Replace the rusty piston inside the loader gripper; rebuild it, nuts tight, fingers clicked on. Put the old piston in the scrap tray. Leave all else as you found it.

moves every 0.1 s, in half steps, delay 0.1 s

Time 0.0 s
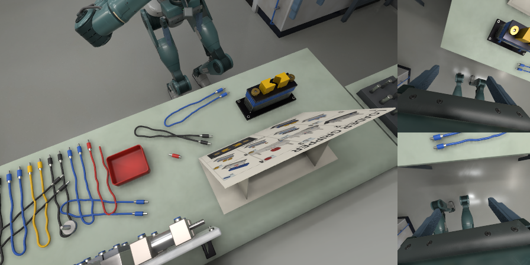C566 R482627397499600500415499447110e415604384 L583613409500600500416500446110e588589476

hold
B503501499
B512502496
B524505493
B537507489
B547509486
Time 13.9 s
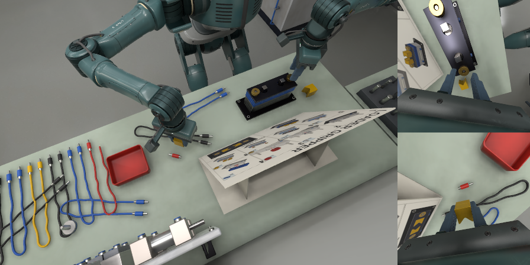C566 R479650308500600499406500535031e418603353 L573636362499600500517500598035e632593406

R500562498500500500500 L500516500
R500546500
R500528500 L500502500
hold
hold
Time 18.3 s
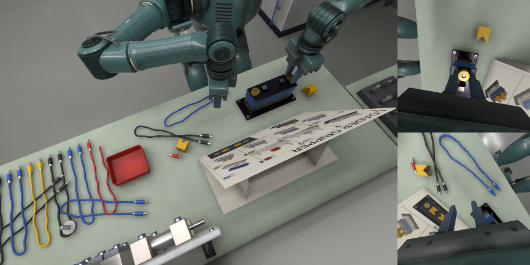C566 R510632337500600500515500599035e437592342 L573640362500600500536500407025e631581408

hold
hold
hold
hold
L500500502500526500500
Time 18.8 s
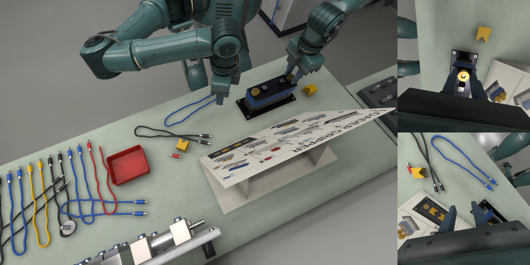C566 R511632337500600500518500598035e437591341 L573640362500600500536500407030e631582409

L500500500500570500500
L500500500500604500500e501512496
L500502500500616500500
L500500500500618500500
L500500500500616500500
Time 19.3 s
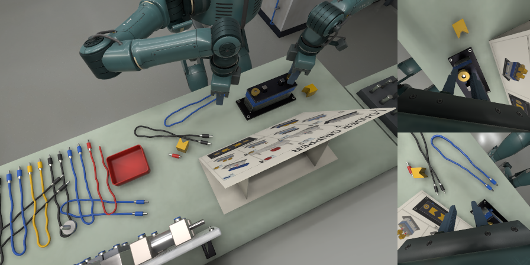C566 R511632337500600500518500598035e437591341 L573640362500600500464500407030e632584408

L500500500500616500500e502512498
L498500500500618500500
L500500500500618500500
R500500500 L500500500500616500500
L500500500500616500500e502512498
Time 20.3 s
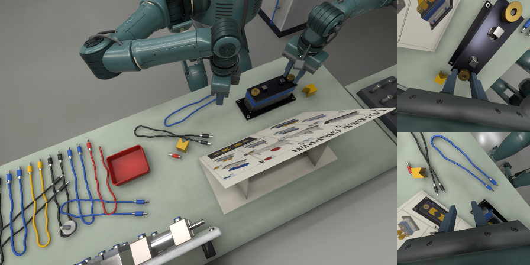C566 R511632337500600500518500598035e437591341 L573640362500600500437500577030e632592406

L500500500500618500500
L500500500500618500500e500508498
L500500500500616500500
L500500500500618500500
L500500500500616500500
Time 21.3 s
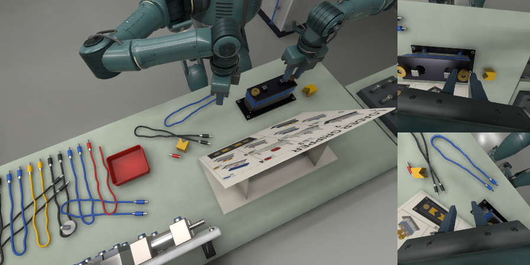C566 R511632337500600500518500598035e437591341 L573640362500600500599500516030e632598405

L500500500500618500500
L500498500500618500500
L500500500500592502500
L500500500500546500500
L500500500500512500500
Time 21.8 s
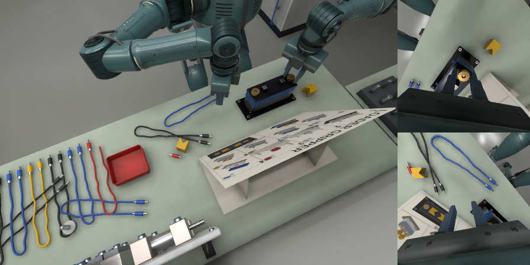C566 R511632337500600500518500598035e437591341 L573640362500600500571500430030e632600405

hold
L500500500500500500470
hold
hold
hold
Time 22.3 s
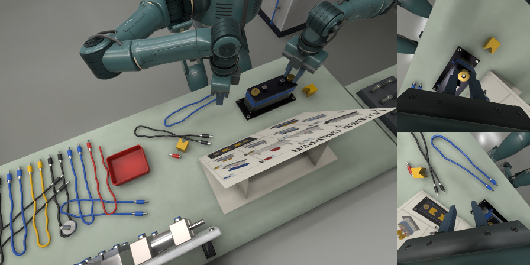C566 R511632337500600500518500598035e437591341 L573640362500600500571500430024e632600405

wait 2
L500500500500454500500e503490504
L500500500500406500500
L500500500500384500500
L500500500500384500500
L500500500500384500500e500488502
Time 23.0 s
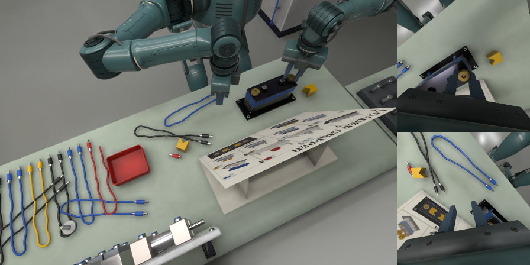C566 R511632337500600500518500598035e437591341 L573640362500600500597500475024e632599405

L500500500500384500500
L500500500500382500500
L502500500500382500500
L502500500500382500500e501486504
L502500500500384500500
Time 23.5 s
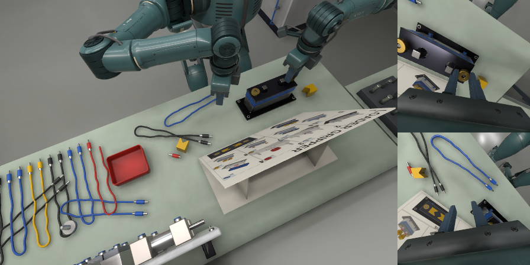C566 R511632337500600500518500598035e437591341 L573640362500600500570500571024e632597405

L502500500500382500500
L502500500500384500500
L502500500500384500500e501484504
L502500500500384500500
L502500500502384500500
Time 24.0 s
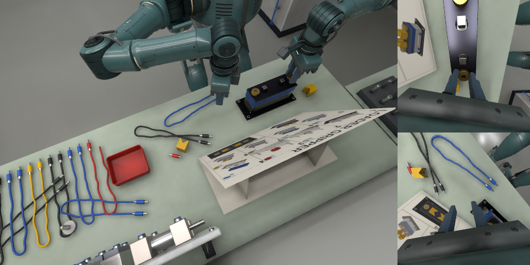C566 R511632337500600500518500598035e437591341 L573640362500600500474500597024e632594406

L502500502502382500500
L502500502500384500500e498486502
L502500502500384500500
L502500502500382500500
L500500502502384500500e498486502
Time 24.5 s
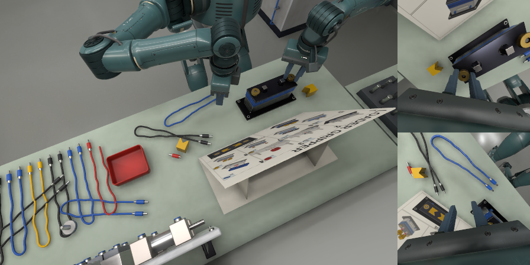C566 R511632337500600500518500598035e437591341 L573640362500600499403500526024e632590407

L500500502502384500500
L500502502500384500500e499482504
L500502502500384500500
L500502502500384500500
L500502502500382500500e497482505
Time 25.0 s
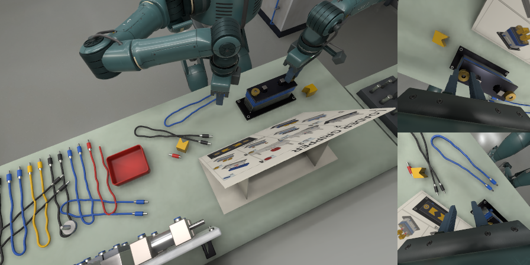C566 R511632337500600500518500598035e437591341 L573640362500600500429500430024e632586407

L500502500500382500500
L500502500500384500500
L500502500500392500514
L500502500500430500506
L500500500500472500500
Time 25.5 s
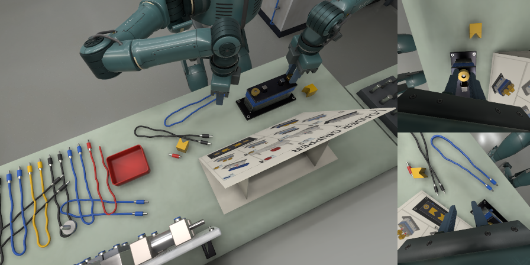C566 R511632337500600500518500598035e437592341 L573640362500600500531500405031e631582408

hold
L500500500500508500500
L500500500500548500500e500500500
L500500500500590500500
L500500500500612500500
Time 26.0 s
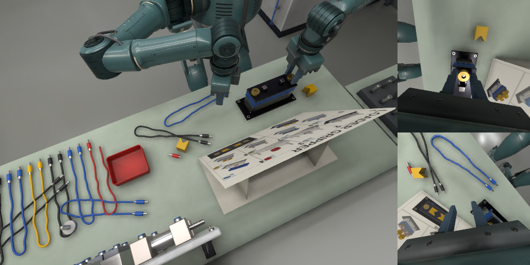C566 R511632337500600500518500598035e437592341 L573640362500600500523500403030e631582408

L500500500500616500500
L500500500500618500500e504514497
L500500500500616500500
L500500500500618500500
L500500500500616500500
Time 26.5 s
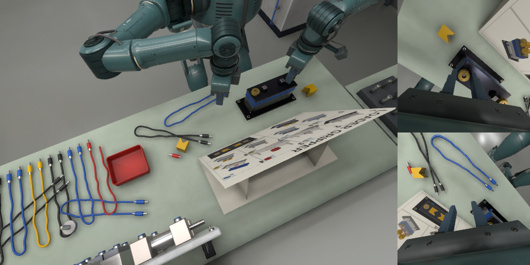C566 R511632337500600500518500598035e437591341 L573640362500600500422500437030e632588407

L500500500500618500500e499512496
L500500500500616500500
L500500500500616500500
L500500500500618500500e499512496
L500502500500618500500
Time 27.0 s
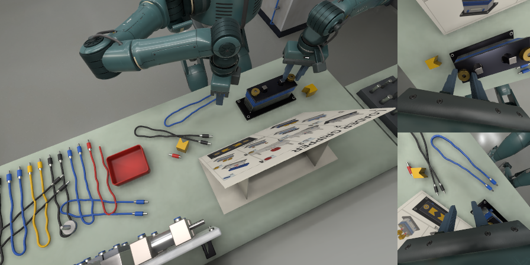C566 R511632337500600500518500598035e437591341 L573640362500600500407500536030e633591407

L500500500500618500500
L500500500500618500500e500508498
L500500500500616498500
L498500498500618500500
L498500500500618500500
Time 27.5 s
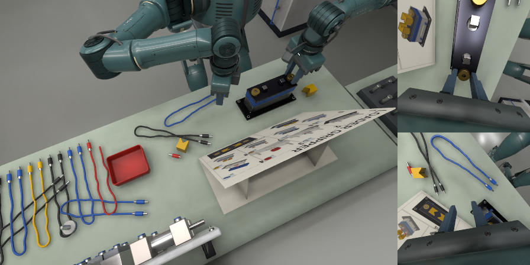C566 R511632337500600500518500598035e437591341 L573640362500600500474500597030e633593406

L502500500500616500500
L500500500500616500500e500508498
L500500500500616500500
L500500500500616500500
L500500500500618500500e500508498
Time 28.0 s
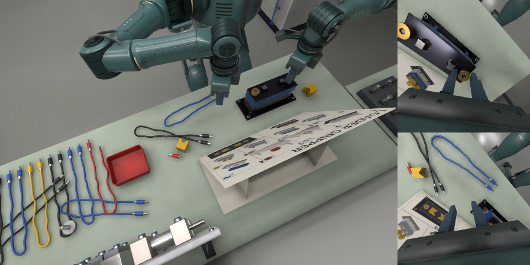C566 R511632337500600500518500598035e437591341 L573640362500600500571500571030e632597405

L500500500498618500500
L500500500498618500500
L500502500500618500500e502506502
L500500500500618500500
L500500500500608500500
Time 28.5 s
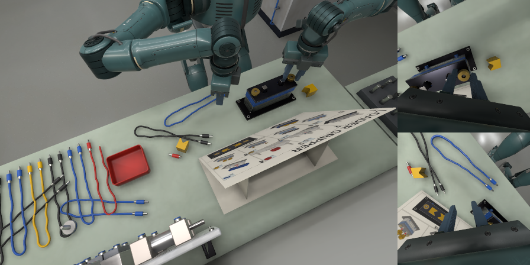C566 R511632337500600500518500598035e437591341 L573640362500600500597500474030e632599405

L500500500500570500500
L500500500500528500500
hold
L500500500500500500470
hold
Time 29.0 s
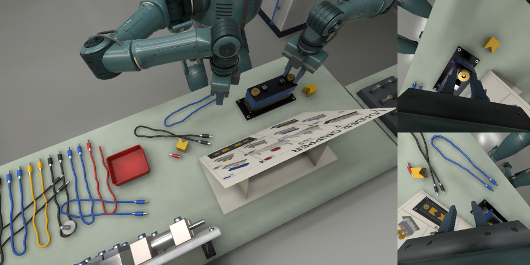C566 R511632337500600500518500598035e437592341 L573640362500600500570500429030e632600405

hold
hold
hold
hold
L500500500500454500500
L500500500500406500500e503490504
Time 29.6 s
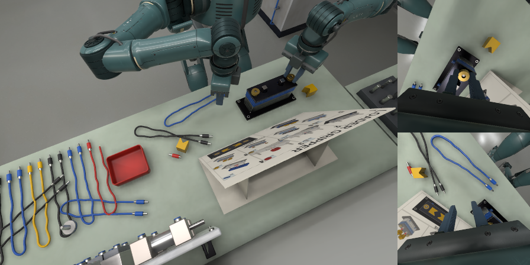C566 R511632337500600500518500598035e437592341 L573640362500600500570500429024e632600405

L500500500500384500500
L500500500500384500500
L500500500500384500500
L500500500500382500500e500488502
L500500500500382500500
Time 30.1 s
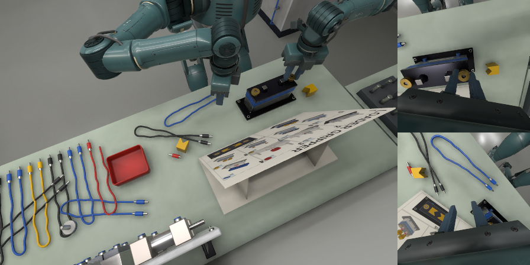C566 R511632337500600500518500598035e437592341 L573640362500600500599500514024e632598405

L500500500500382500500
L500500500500384500500e500490502
L500500500500384500500
L500500500500382500500
L502500500500382500500e501486504
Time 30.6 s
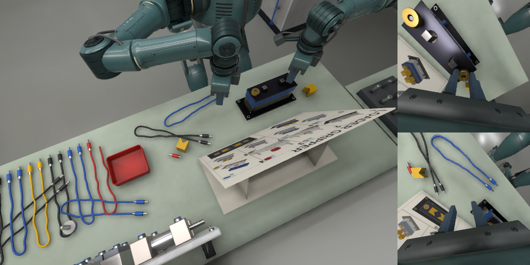C566 R511632337500600500518500598035e437591341 L573640362500600500536500593024e632595406

L502500500500384500500
L502500500500382500500
L502500500500382500500e501486504
L500500500500382500500
L500500500500384500500
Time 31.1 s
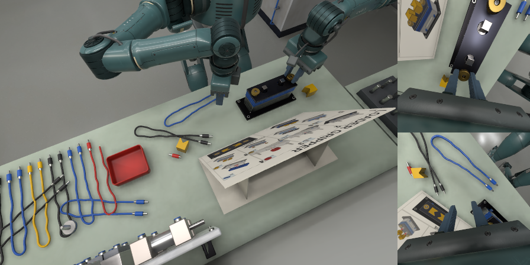C566 R511632337500600500518500598035e437591341 L573640362500600500437500578024e632592406

L500500500500384500500
L500500500500382500500e499482504
L500500500500382500500
L500500500500382500500
L500500500500384500500
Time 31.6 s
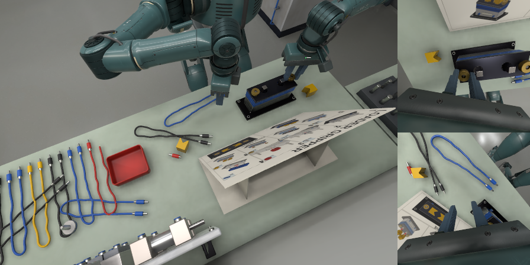C566 R511632337500600500518500598035e437592341 L573640362500600500403500475024e632588407

L500500500500382500500e499482504
L500500500500384500500
L500500500500384500500
L500500500500382500500e499484504
L500500500500382500500
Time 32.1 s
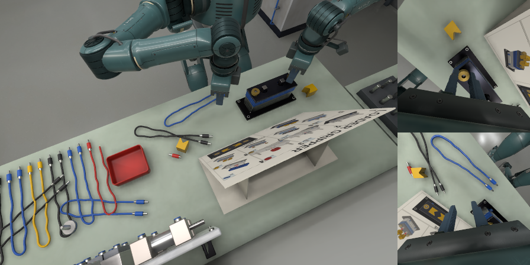C566 R511632337500600500518500598035e437591341 L573640362500600500463500407024e632585408

L500500500500390500514
L500500500500430500506e496486503
L502500500500472500500
hold
L500500500500508500500
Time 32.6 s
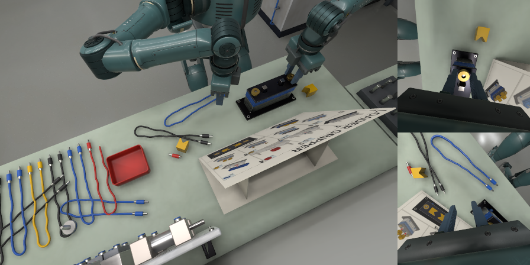C566 R511632337500600500518500598035e437592341 L573640362500600500535500406030e631581408

L500500500500548500500
L500500500500590500500
L500500500500612500500e504516497
L500500500500616500500
L500500500500616500500
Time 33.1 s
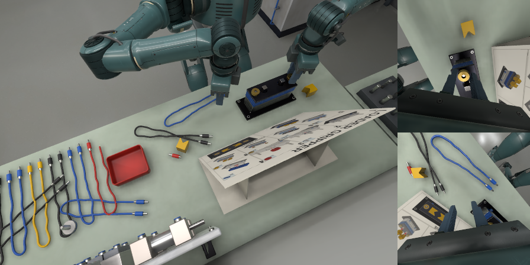C566 R511632337500600500518500598035e437592341 L573640362500600500484500401030e631584408

L500502500500616500500e504516497
L500500500500618500500
L500500500500618500500
L500500500500616500500e499512496
L500500500500616500500
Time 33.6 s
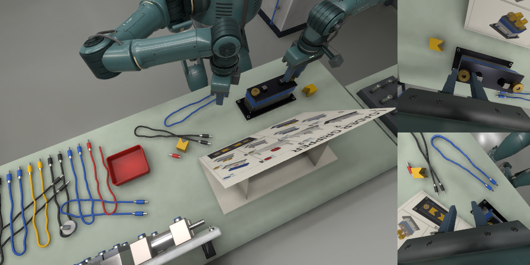C566 R511632337500600500518500598035e437591341 L573640362500600500403500475030e632589407

L498500500500618500500
L500500500500616500500
L500500500500616500500e500506498
L500500500500616500500
L500500500500618498500
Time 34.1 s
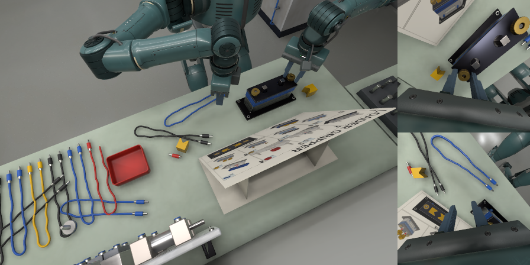C566 R511632337500600500518500598035e437592341 L573640362499600500429500571030e632592407

L500500500500618500500
L500500500500618500500
L500500500500618500500e502508500
L498500500500616500500
L498500500500616500500
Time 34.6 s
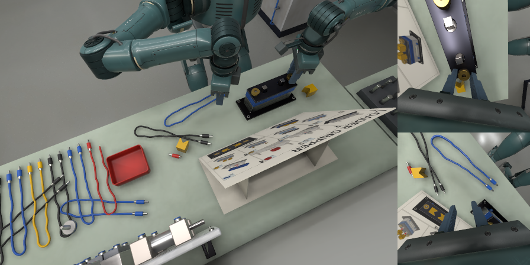C566 R511632337500600500518500598035e437591341 L573640362500600500516500599030e632595406

L500502500500618500500
L502500500500618500500e502506502
L500500500498616500500
L500500500498616500500
L500500500500616500500
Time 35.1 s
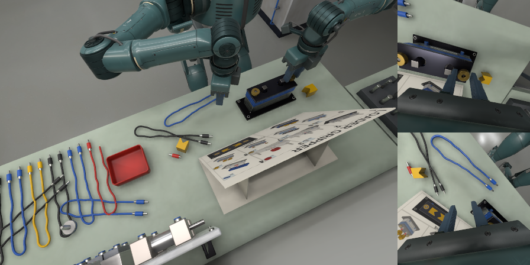C566 R511632337500600500518500598035e437592341 L573640362500600500597500526030e632598405

L500500500500616500500e500506498
L500500500500616500500
L500500500500610500500
L500500500500572500500
L500500500500528500500
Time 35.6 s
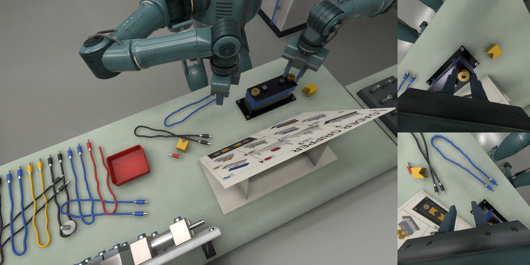C566 R511632337500600500518500598035e437591341 L573640362500600500579500438030e632600405

hold
L500500500500500500470
hold
L500500500
hold
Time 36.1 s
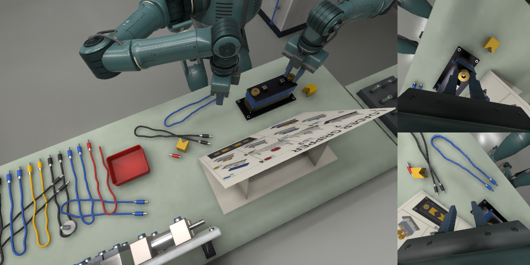C566 R511632337500600500518500598035e437591341 L573640362500600500570500429024e632600405

hold
hold
L500500500500454500500
L500500500500406500500e500488502
L500500500500384500500
L500500500500384500500
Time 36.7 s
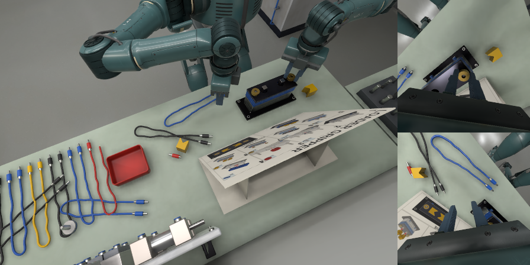C566 R511632337500600500518500598035e437591341 L573640362500600500593500464024e632600405

L500500500500382500500
L500500500500384500500e498486500
L500500500500382500500
L500500500500382500500
L502500500500382500500
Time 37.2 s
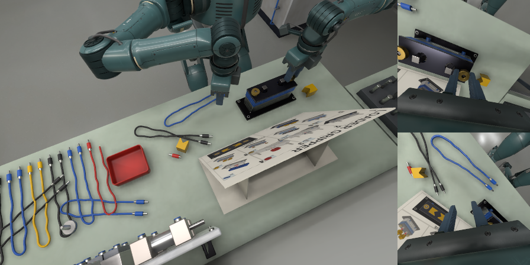C566 R511632337500600500518500598035e437591341 L573640362500600500578500562024e632597405

L502500500500382500500e501484504
L502500500500382500500
L502500500500382500500
L502500500500382500500
L502500500500382500500e501486504
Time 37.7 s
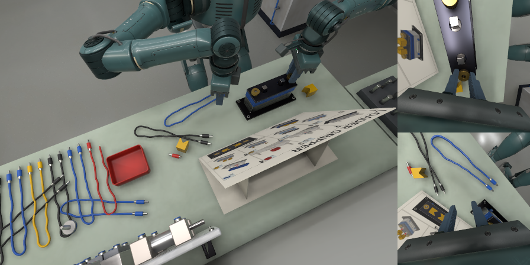C566 R511632337500600500518500598035e437591341 L573640362500600500485500599024e632594406

L502500500500382500500
L502500500500382500500
L502500500500384500500
L502500500500384500500e498486502
L500500502500382500500
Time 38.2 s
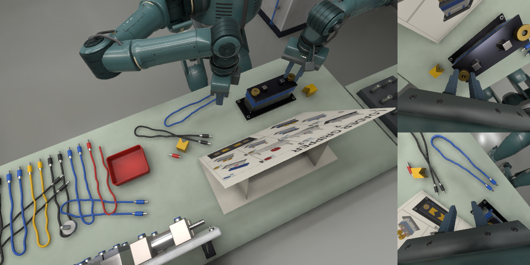C566 R511632337500600500518500598035e437591341 L573640362500600500407500537024e632591406

L500500502500384500500e499482504
L500500502500384500500
L500500500500382500500
L500500500500382500500e499482504
L500500500500382500500
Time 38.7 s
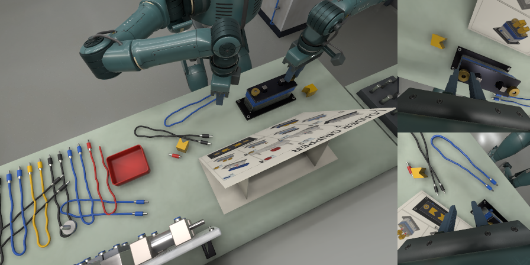C566 R511632337500600500518500598035e437591341 L573640362500600500422500438024e632588407

L500500500500384500500
L500500500500384500500
L500500500500382500500e497480505
L500500500500390500515
L500500500500428500506
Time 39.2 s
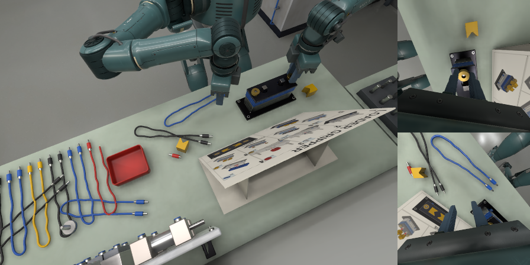C566 R511632337500600500518500598035e437591341 L573639362500600500515500401024e631583408

hold
hold
L500500500500508500500
L500500500500546500500
L500500500500588500500e502510498
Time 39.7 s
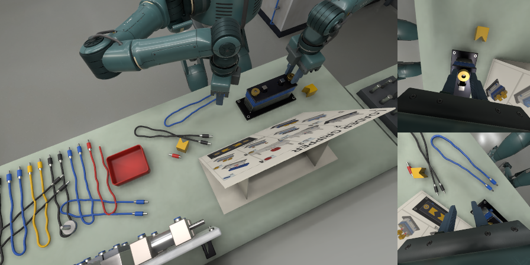C566 R511632337500600500518500598035e437591341 L573639362500600500531500405030e631582408

L500500500500610500500
L500500500500612500500
L500500500500616500500
L500502500500616500500e501516496
L500500500500614500500
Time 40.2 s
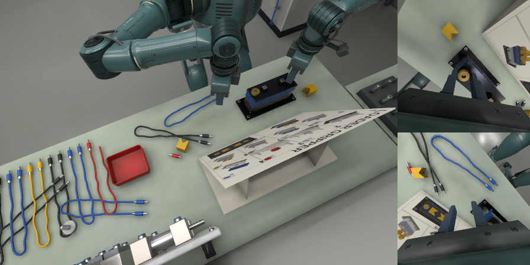C566 R511632337500600500518500598035e437591341 L573639362500600500438500422030e632586407

L500500500500614500500
L500500500500614500500e502512498
L500500500500616500500
L500500500500614500500
L500500500500616500500e502514498
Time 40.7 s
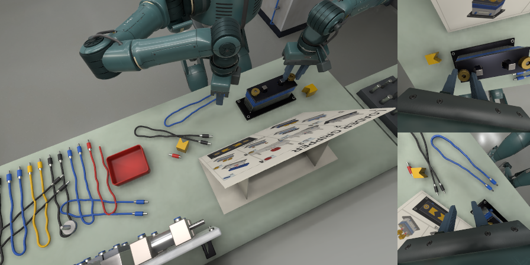C566 R511632337500600500518500598035e437591341 L573639362500600500401500512030e632590407

L500500500500614500500
L500500500500614500500
L500502500500614500500e500508498
L500500500500614500500
L500498500500614500500
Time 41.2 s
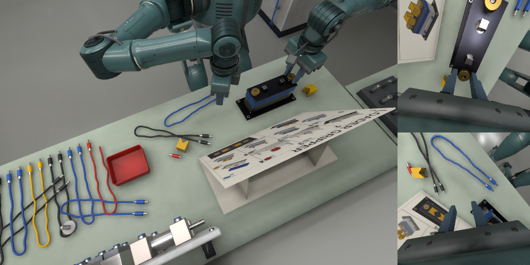C566 R511632337500600500518500598035e437591341 L573640362500600500459500591030e632593406

L500500500500614500500
L500502500500614500500e502508500
L500500500500614500500
L500500500500614500500
L500500500500614500500
